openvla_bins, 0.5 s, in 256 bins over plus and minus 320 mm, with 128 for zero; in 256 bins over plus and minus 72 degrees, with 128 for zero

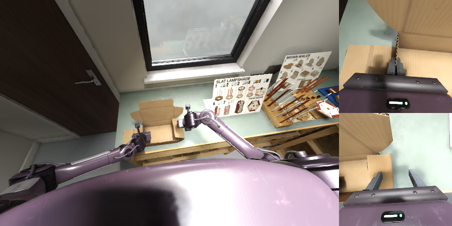R 99 80 755, -5 21 98, 99 -11 7, 75. L -182 141 806, -9 -10 99, 99 -12 7, 3. Base. Head -8 58. Camera 788, 0 -53 -85

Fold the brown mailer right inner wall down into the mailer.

109 130 128 128 128 128 174 128 128 128 128 128 128 0 128 128 128 128 128
